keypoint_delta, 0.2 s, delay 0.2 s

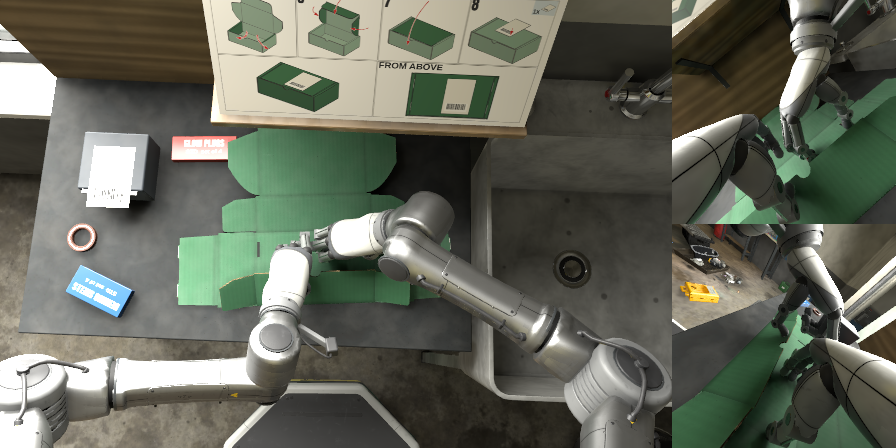R 31 1061 163, -1 100 2, -100 0 -4, 69, tips 12 8 134, 25 92 135, 6 93 135, -12 94 131. L -55 1031 140, 2 97 26, -10 26 -96, 24, tips 15 -22 122, 17 -78 123, 6 -47 80, -11 -44 71. Base. Camera 1079, 1 98 20, 100 -1 0

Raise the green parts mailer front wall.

R502511499495500500504500500t500502500i500502500m499500501r500500500 L499524506502499503501501495t501495501i500500500m500500501r500500500 B500500500
